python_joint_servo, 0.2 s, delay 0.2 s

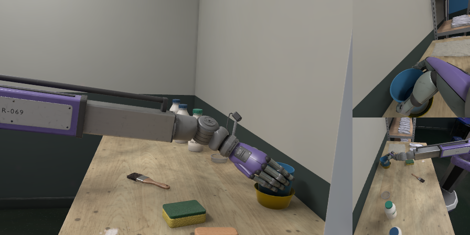R joints 42 82 210 122 41 -43, 623 -657 994, 64 -52 -57, -62 -78 1, 90, tips 15 -9 122, 21 100 120, 4 91 123, -12 91 120, -27 91 103. Torso joints 689. Camera -204 -852 1290, 83 53 -19, 55 -84 4
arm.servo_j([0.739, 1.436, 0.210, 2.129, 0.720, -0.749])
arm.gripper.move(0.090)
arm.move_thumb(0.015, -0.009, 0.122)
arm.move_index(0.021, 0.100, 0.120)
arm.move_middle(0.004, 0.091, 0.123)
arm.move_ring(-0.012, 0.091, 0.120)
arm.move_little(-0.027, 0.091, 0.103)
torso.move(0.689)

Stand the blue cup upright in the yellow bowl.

arm.servo_j([0.739, 1.421, 0.212, 2.116, 0.712, -0.732])
arm.gripper.move(0.075)
arm.move_thumb(0.014, 0.008, 0.124)
arm.move_index(0.020, 0.094, 0.122)
arm.move_middle(0.005, 0.080, 0.122)
